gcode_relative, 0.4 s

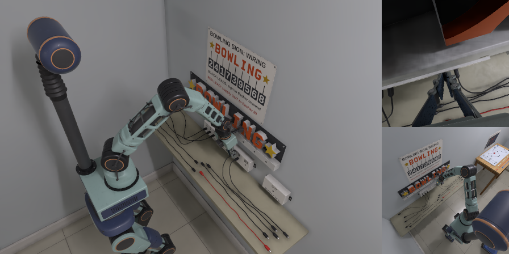R 580 -95 103, 34 -1 -94, -1 -100 1, 11. Base. Camera -145 -784 1205, 41 60 -68, 83 -56 1

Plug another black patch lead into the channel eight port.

G91 G1 X-6.6 Y0.6 Z1.0 A0.3 B0.0 C0.0 S21.4
